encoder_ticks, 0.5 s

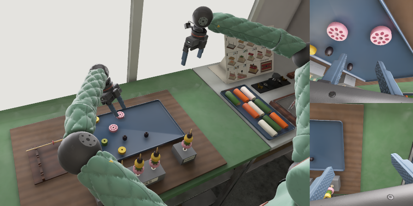R joints 131 50 -112 95 -64 98 -138, 762 -337 1198, 0 0 -100, 0 -100 0, 110. L joints 107 16 -116 66 143 -93 63, 867 8 966, -51 -20 -84, 37 -93 -1, 56. Torso joints 543. Base. Camera 208 533 1809, 48 -56 -67, -68 -72 12
3537,2622,775,3133,1314,3165,476,110,3271,2235,725,2799,3680,988,2765,56,543,0,0,2048

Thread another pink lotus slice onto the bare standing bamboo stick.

3538,2622,776,3134,1315,3165,477,110,3228,2206,763,2748,3623,997,2773,56,543,0,0,2048
